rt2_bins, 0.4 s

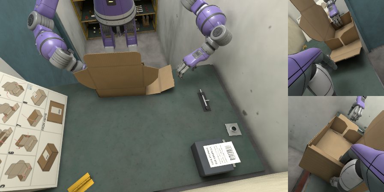R 462 -91 897, 0 2 -100, 9 100 2, 3, tips 16 40 123, 21 58 124, 5 59 124, -12 61 120. L 463 368 934, 3 -8 -100, -32 94 -9, 75, tips 15 -3 124, 21 -92 126, 4 -93 125, -12 -92 121. Base. Camera 979 122 1557, -53 2 -85, 8 100 -3

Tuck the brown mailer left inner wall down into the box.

0 128 128 128 128 128 128 255 128 128 128 128 128 128 128 128 128 128 128 128 128 119 115 128 128 128 82 128 127 128 128 130 128 128 129 128 128 128 128 128 128 128
